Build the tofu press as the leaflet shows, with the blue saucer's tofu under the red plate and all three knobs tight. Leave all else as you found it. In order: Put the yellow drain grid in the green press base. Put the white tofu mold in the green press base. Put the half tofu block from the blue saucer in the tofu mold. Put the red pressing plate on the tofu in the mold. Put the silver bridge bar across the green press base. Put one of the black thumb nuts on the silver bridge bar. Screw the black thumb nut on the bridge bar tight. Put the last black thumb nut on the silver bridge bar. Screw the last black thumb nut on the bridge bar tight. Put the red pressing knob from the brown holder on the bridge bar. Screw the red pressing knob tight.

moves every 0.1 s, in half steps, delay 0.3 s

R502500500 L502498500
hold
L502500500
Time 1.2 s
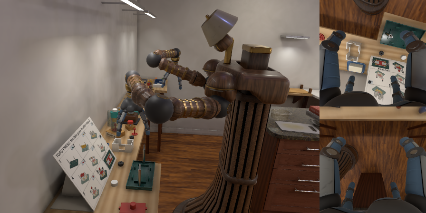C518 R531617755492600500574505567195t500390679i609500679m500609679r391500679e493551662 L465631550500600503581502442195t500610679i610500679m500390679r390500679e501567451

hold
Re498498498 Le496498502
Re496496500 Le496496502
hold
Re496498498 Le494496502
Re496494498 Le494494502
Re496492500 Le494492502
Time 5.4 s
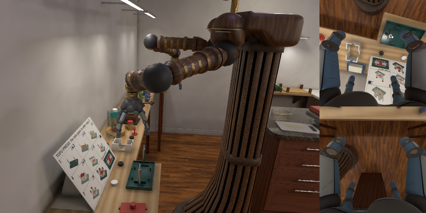C518 R531617755492600500574505567195t500390679i609500679m500609679r391500679e487519669 L465631550500600503581502442195t500610679i610500679m500390679r390500679e499537452

Re502488500 Le498486508
Re502488500 Le498484508
Re502486500 Le498486508
R504498500e502488500 Le498488508
Re502488500 Le498488508
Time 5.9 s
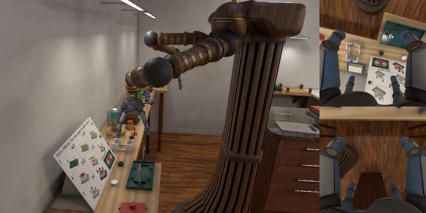C518 R531617755492600500574505567195t500390679i609500679m500609679r391500679e487515670 L465631550500600503581502442195t500610679i610500679m500390679r390500679e499532454

Re502488500 L502496500e498486508
R502498500e502488500 Le500486510
Re504486500 Le500486510
Re502486500 Le500486510
Re502492498 Le498490508
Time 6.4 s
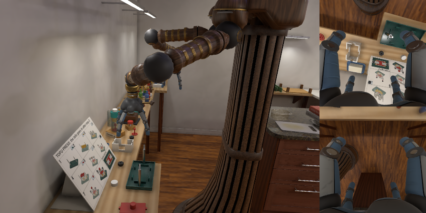C518 R532617755492600500574505567195t500390679i609500679m500609679r391500679e488511671 L465631550500600503581502442195t500610679i610500679m500390679r390500679e500528455

Re502494498 Le498494506
R502496500e502492498 Le498494506
Re502494500
hold
Re500496498 L504496500e498496506
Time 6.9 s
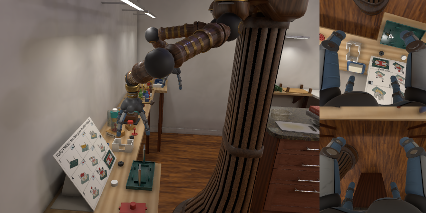C518 R532617755492600500574505567195t500390679i609500679m500609679r391500679e489508672 L465631550500600503581502442195t500610679i610500679m500390679r390500679e501525456

Le498494504
L502496500
hold
L502498500
hold
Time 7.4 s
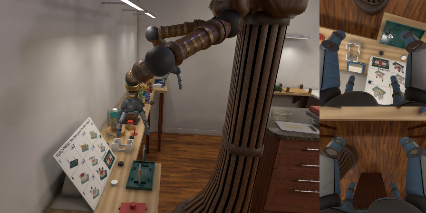C518 R531617755492600500574505567195t500390679i609500679m500609679r391500679e489508672 L465631550500600503581502442195t500610679i610500679m500390679r390500679e501524457

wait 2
R506498500
R510500502500500498500
R514504503502500496500
R516506507504500494500
R520508509504500492500
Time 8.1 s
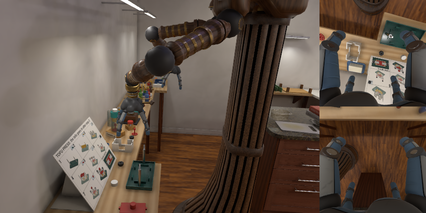C518 R532617755493600500574505567195t500390679i609500679m500609679r391500679e489508672 L465631550500600503581502442195t500610679i610500679m500390679r390500679e501524457

R525510511504500490500
R531512513503498488500
R535512514505498486500
R539512516507498484500
R543512520507498482500
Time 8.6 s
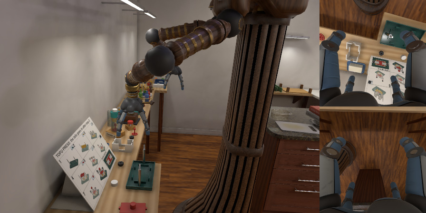C518 R538620758502600503574496567195t500390679i609500679m500609679r391500679e490513671 L465631550500600503581502442195t500610679i610500679m500390679r390500679e501524457

R545510522509498482500
R549510524509498480500e511548479
R549510528511496477500
R552510532511496477500
R554506533513496475500
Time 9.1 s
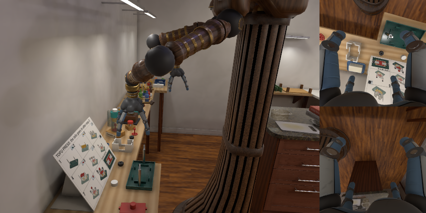C518 R552624765521597511570477568195t500390679i609500679m500609679r391500679e493523669 L465631550500600503581502442195t500610679i610500679m500390679r390500679e501524457

R554504535515494475500
R554500537515492475500
R554498541517492473500e529564479
R552496543519492473500e533566478
R550492546519490473500e533564480
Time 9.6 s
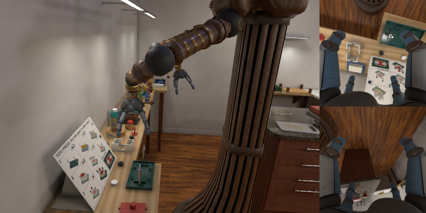C518 R566624775541588524558454567195t500390679i609500679m500609679r391500679e498537666 L465631550500600503581502442195t500610679i610500679m500390679r390500679e501524457

R544488548519488473500e535562480
R541486550519486473500e541564480
R537484552519484473500
R533484550521482473500
R527482551521480475500
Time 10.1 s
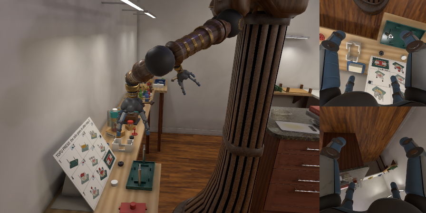C518 R578622788557571541539433563195t500390679i609500679m500609679r391500679e507554662 L465631550500600503581502442195t500610679i610500679m500390679r390500679e501524457

R521480551521480475500
R515480551519478475500
R507482552519476477500
R502484548519474477500
R494486546517472477500
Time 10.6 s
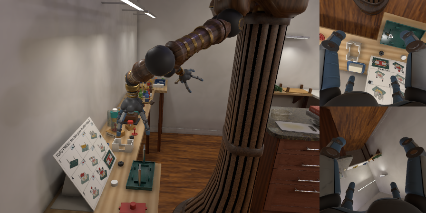C518 R584616803562547563509416554195t500390679i609500679m500609679r391500679e521570658 L465631550500600503581502442195t500610679i610500679m500390679r390500679e501524457

R490488543515472479500
R486492539515472479500
R482494537513470479500
R478500533511470481500
R475504529509470484500e566534495
